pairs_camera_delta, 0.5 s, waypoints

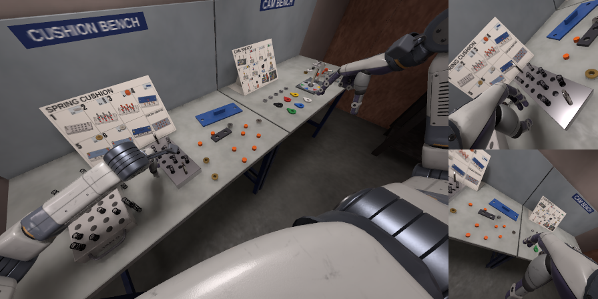R 344 -151 457, 0 65 76, -41 -69 59, 96, tips 15 -12 123, 23 106 124, 6 106 125, -10 41 66, -21 39 60. L -255 77 561, 0 65 76, 43 69 -59, 25, tips 15 -27 124, 23 -67 125, 6 -67 125, -10 -40 65, -21 -40 58. Base. Camera 586, 0 -65 -76

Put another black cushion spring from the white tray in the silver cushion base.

R: position x=+0 y=+0 z=+0 rotation rx=+0.0 ry=+0.1 rz=+0.0 thumb thumb_x=+0 thumb_y=+0 thumb_z=+0 index index_x=+0 index_y=+0 index_z=+0 middle middle_x=+0 middle_y=+0 middle_z=+0 ring ring_x=+0 ring_y=+0 ring_z=+0 little little_x=+0 little_y=+0 little_z=+0 | L: position x=-79 y=+74 z=-75 rotation rx=-0.4 ry=+22.2 rz=+25.4 grip=+1 thumb thumb_x=+0 thumb_y=+1 thumb_z=+0 index index_x=+0 index_y=+0 index_z=+0 middle middle_x=+0 middle_y=+0 middle_z=+0 ring ring_x=+0 ring_y=+0 ring_z=+1 little little_x=+0 little_y=+0 little_z=+1 | base forward=+0 left=+0 turn_left=+0.0
